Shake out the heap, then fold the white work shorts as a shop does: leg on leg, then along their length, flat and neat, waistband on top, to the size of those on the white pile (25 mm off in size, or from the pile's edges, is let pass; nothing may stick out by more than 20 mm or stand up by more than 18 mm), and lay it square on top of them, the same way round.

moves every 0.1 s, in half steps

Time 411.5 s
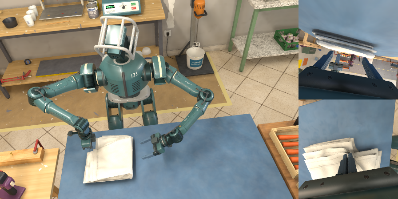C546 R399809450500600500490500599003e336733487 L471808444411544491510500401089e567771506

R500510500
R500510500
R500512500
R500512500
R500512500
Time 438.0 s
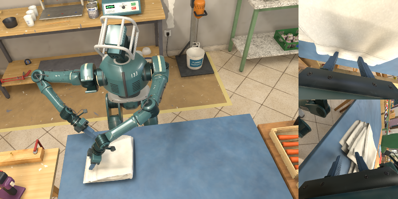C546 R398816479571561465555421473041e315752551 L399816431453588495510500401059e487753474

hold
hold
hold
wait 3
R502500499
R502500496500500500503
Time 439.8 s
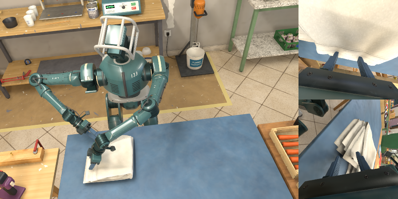C546 R403817476571561465555421473047e314752542 L399815431453588495510500401059e487753474

R508500495
R509498496
R509498496
R507496496
R503492498
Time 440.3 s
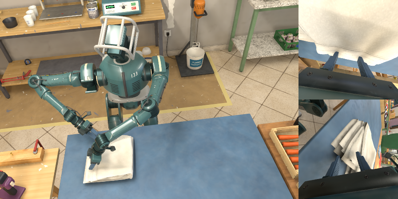C546 R405817475571561465555421473047e314752539 L399815431453588495510500401059e487753474

R503490498
R503490498
R503490498501500502500
R502490499
R502488499
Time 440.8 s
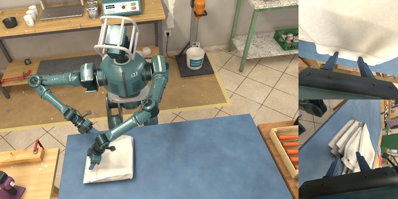C546 R406814474571562466555421473047e314752539 L399815431453588495510500401059e487753474

R503490498
R503492498
R502494499
R502494499
hold
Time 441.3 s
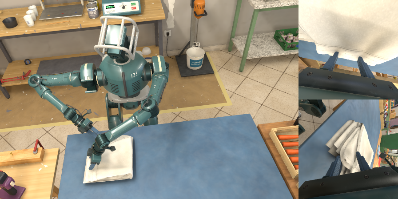C546 R407811474571562466555421473047e314752539 L399815431453588495510500401059e487753474

hold
hold
R500502500
R502504499500500500497
R503506498
R505508497
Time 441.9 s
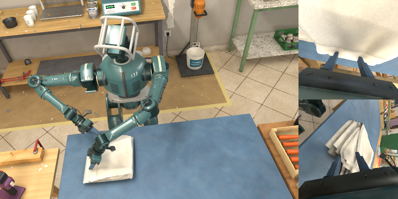C546 R407812473571562466555421473044e314752538 L399815431453588495510500401059e487753474

R505508497497500499500
R503506498497500499495
R503506498
R503506498500500500497
R503506498
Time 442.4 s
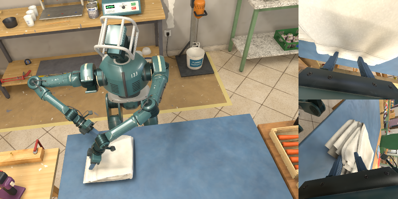C546 R408814473571561465555421474036e314752536 L399815431453588495510500401059e487753474

R500500500 L500500500
hold
hold
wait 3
R498502501503500501495 L500502500
R497502502503502501491
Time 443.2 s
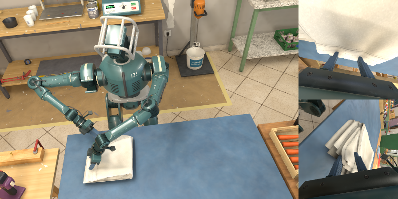C546 R408814473571561465555421474036e314752536 L399815431453588495510500401059e487752474

R498502501 L500504500
R498504501500500500495
R497504502
R496504500500500500496
R496504500
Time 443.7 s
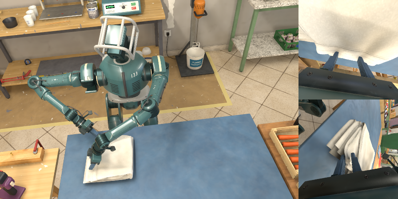C546 R407814474571562465555421472018e314752536 L399815431453588495510500401059e487753474

R498504501500500500495
R498504501
R498504501500500500496
R496504500
R496504500500500500497
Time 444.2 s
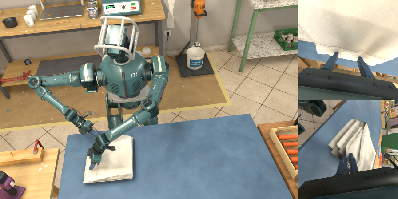C546 R407816474571562465555421472008e314752537 L399815431453588495510500401059e487753474

R497504502
R498504501
hold
hold
R500500500500500500490
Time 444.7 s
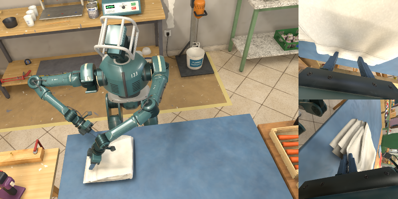C546 R406816474571562465555421472004e314752537 L399815431453588495510500401059e487753474

hold
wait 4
R498502501
R499502503
R500500504
R502500506500502500500
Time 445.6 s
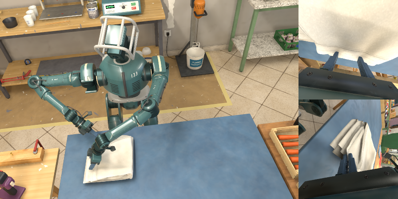C546 R406816475571562465555421473004e314752538 L399815431453588495510500401059e487753474

R500500507
R501500509500502500500
R501500509501504502500
R501500509
R501500509502502499500
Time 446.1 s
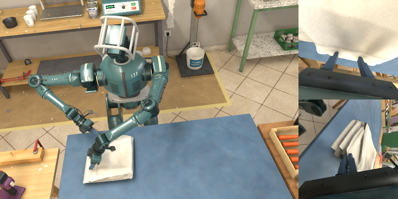C546 R407816476569562463555421471004e314752539 L399815431453588495510500401059e487753474

R501502509
hold
hold
hold
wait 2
R500500504499498498500
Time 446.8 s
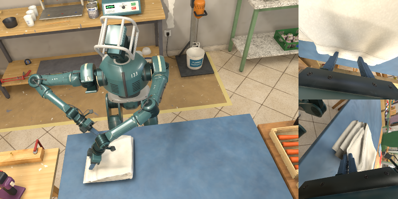C546 R407816478570561463554421471004e314752540 L399816431453588495510500401059e487753474

R502500506499496498500
R502502506501492497500
R503502508500492496500
R503500508498492497500
R502500506498492497500
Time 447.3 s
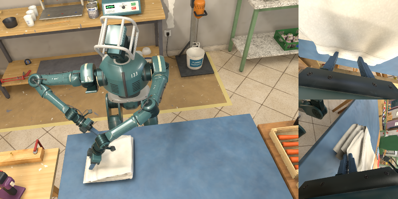C546 R407817479573559465553419475004e314751541 L399815431453588495510500401059e487753474

R502500506500492496500
hold
hold
hold
R501500502500498500510
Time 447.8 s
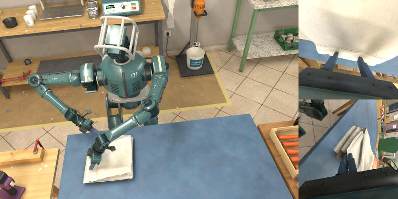C546 R407817479575557467553418477005e314751541 L399816431453588495510500401059e487753474

R503498501500498500505
hold
R503496498500500500505
R503494498
R503494498500500500510
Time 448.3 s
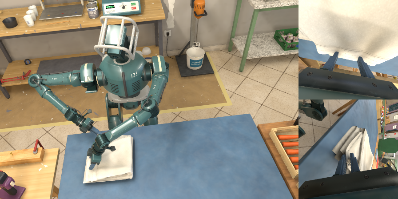C546 R408816479575557468553418477013e314751540 L399815431453588495510500401059e487753474

R503494498
R502494499500498500505
L500498500
R497498499500500500503 L500492500
R494498502 L500482500
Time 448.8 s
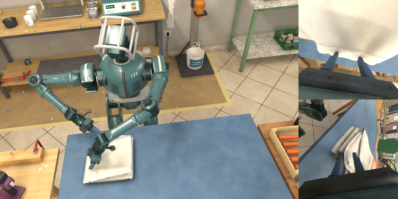C546 R408814479575557468553418478028e314751541 L399814431453588495510500401059e487752473

R491498501500500500504 L500472500
R489500502 L500466500
R487500501500500500503 L500466500
R487500501 L502470499
R488500500500498500500 L506474501499500503504
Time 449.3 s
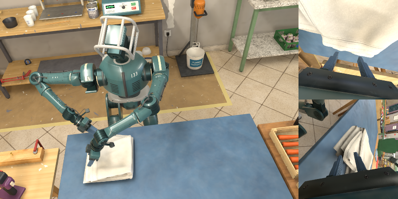C546 R405814480575557468553418478035e314751545 L399806431453588495510500401059e488747473

R491500501 L517478504500500507500
R493500500501496502500 L530480507499500510504
R493500500 L546482509498500511500
R493500500501496502504 L557484511499500513503
R491500501501496502500 L568484513500500512500
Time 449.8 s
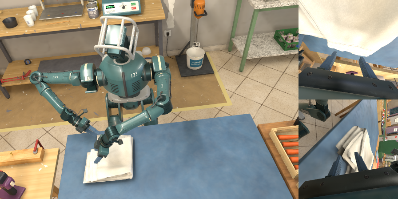C546 R402814480576559472555419479039e314751546 L411801434444583494511500401069e505744471

R493500500501496502500 L575484516499500510500
R494500502 L580486518499500510500
R494500502501496502503 L582488516500500512505
R493500500501496502500 L578490514500502512500
R493502500499496503500 L574494515499502510500
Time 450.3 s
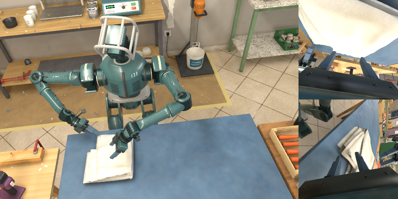C546 R400814480576560474557420481042e314751547 L432797438436577493510500401074e531744476

R493502500 L564496511499500510500
R493500500500498500500 L558498508500500512505
R493498500 L552500507500500514500
R493500500 L550504508500500514500
R493500500 L548506508500500514500
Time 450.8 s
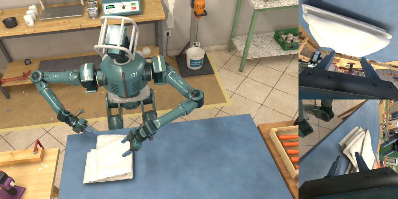C546 R399814480576560475557420481042e315751548 L446797440428569492511500401079e549750484

R493498500 L545508507498500515504
R494498499 L545510507498500515500
R494498499500500500503 L545514507500502514500
R493498500 L544516505500500514500
R493498500 L544518505498500515504
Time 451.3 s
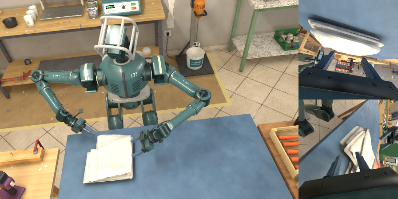C546 R397814480576560475557420481045e315752550 L459800442419558492511500401083e560759495

R494498499 L541520505498500515500
R494498499 L538522504499500513500
R494498499 L533522503499500513500
R494498499 L528520503499500513503
L521516503499500510500
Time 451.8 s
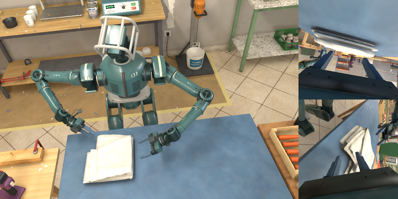C546 R395813479576560475557420481045e315752551 L469806444412546491510500401090e566768504

R497500499 L515514502499500506500
L510510501499500503500
L507506500501500502500
hold
hold
hold
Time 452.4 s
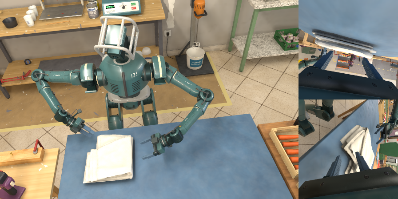C546 R395813479576560475557420481045e315752552 L471808444411544491510500401090e567771506

R500498500499498503500
R500496500499494503500
R498494501498490504500
R497492499494488506497
R496488498493484507500e500506493
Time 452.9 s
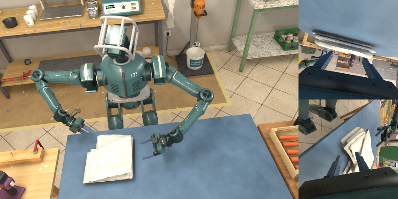C546 R395812479576562478560421486043e315752551 L471808444411544491510500401090e567771506

R496486498492480510500e500508488
R498484497491476513500
R499482498491472513497
R497482499490472514500
R496482498489472512500
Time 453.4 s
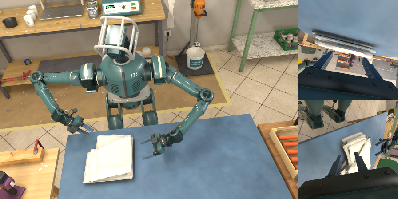C546 R394808479573568490569428506039e314752546 L471808444411544491510500401090e567771506

R496482498489472512500
R498484497490472514496
R498484497490472514500
R498484497490472514500
R496486498490472514500
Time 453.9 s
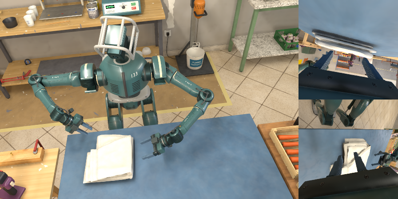C546 R393802478564577502572440535035e314752538 L471808444411544491510500401090e567771506

R496486498490472514496
R498486497490472514500
R498488497490472514497
R498488497490472514500
R501488497491472513497
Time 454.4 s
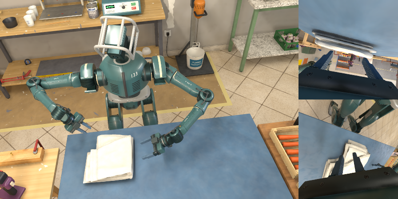C546 R392799477552585509566454559028e315750529 L471808444411544491510500401090e567771506

R505488497491472513500
R508488497489472512500
R512488497489472512500
R517490496490472514495
R522490498490472514500
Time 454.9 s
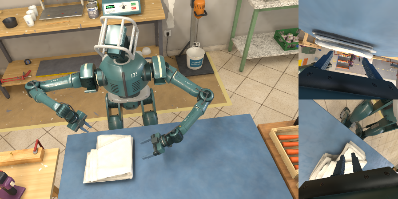C546 R395796476538592513552467579020e317748518 L471808444411544491510500401090e567771506

R525490498490472514497e519480448
R528490496490472514500e519472448
R530490495490472514497e524474444
R534490497490472514500e530480440
R537490498489472512497
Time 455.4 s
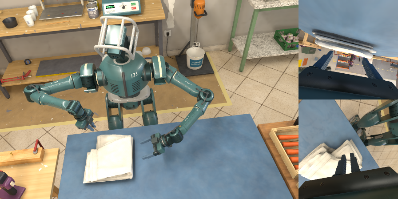C546 R403793476522597511531482593014e323742503 L471808444411544491510500401090e567771506

R538490497489472512500
R543490496489472512500
R546490497490472514500
R543492496490472514500
R542492495490474511500
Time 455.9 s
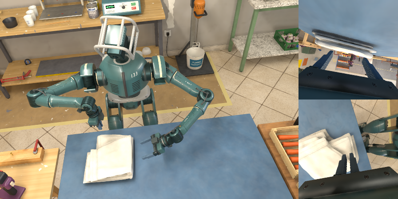C546 R414790475508600505506494600011e336736486 L471808444411544491510500401090e567771506

R538494497492478510497
R532494498494482509500
R525496498494486506500e534480478
R516498499495490503500
R509498499
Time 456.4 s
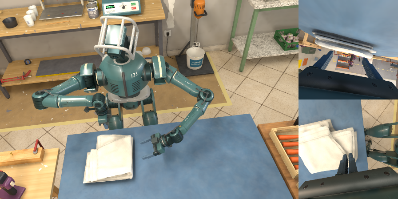C546 R422789474500600500491500600005e347731478 L471808444411544491510500401090e567771506

R504500500500498500500
hold
R500500500
hold
R501500497
R507500488
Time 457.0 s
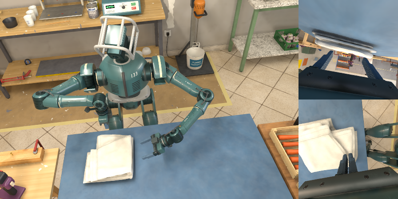C546 R423789474500600500490500599005e347731478 L471808444411544491510500401090e567771506

R513500475
R521500455
R530500440
R533500433
R533498429
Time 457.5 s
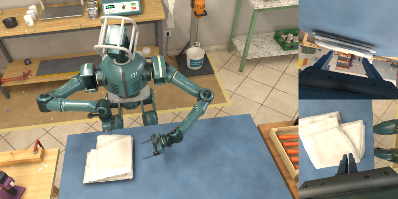C546 R430789461500600500489500599005e355731473 L471808444411544491510500401090e567771506

R532498427
R533500429
R533502429
R533504426e550498482
R532510425500500500500e553502483
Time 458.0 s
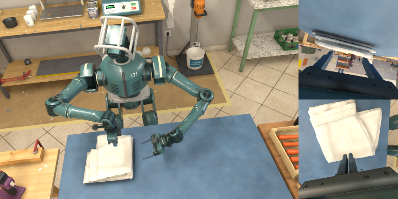C546 R438790441500600500489500599005e368733467 L471808444411544491510500401090e567771506

R532512425
R529516427
R528516429
R522514445
R515510464
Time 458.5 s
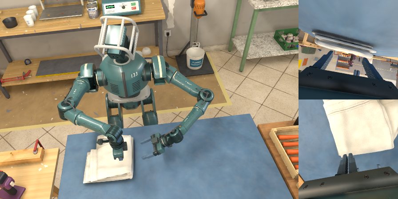C546 R446793422499600500489500599005e383736463 L471808444411544491510500401090e567771506

R507504481
hold
R500500500
hold
R499502498
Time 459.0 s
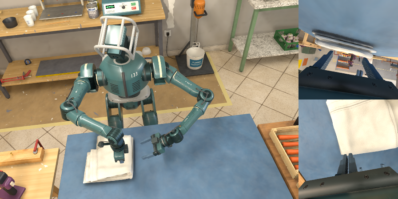C546 R447794420500600500489500599005e385737463 L471808444411544491510500401090e567771506

R491510494
R482522487
R475532483
R471538481
R470540479500502500500
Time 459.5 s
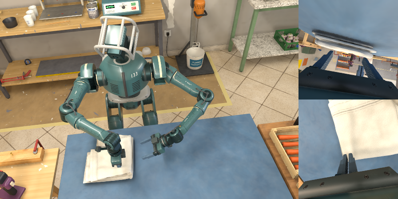C546 R442800417500600500489500599005e382741462 L471808444411544491510500401090e567771506

R470540479
R474540481
R480540484
R489540490
R496540498
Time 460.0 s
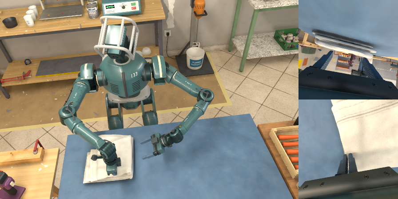C546 R436810412500600500490500600005e380746462 L471808444411544491510500401090e567771506

R500534500
R500526500
R500520500
R500516500502500499500
R500510500
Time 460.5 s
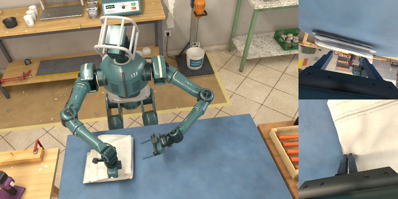C546 R436818412500600500490500600005e381750462 L471808444411544491510500401090e567771506

R500506500500500500497
R500494500
R500480500500500500505
R502468499
R506462501
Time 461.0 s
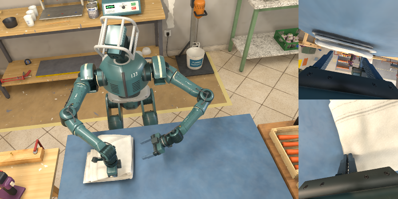C546 R436814412500600500490500600006e381748462 L471808444411544491510500401090e567771506

R517470504500500500497
R528480506
R534496504500500500503
R531512504
R521526503
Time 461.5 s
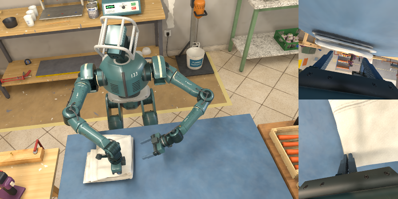C546 R443811413500600500490500600005e386747461 L471808444411544491510500401090e567771506

R508532502
R503530501
R500526500
R500520500
R500516500
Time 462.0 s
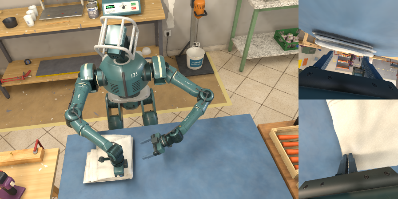C546 R444817413500600500490500600005e387750461 L471808444411544491510500401090e567771506

hold
hold
hold
hold
R498498501
R501484502
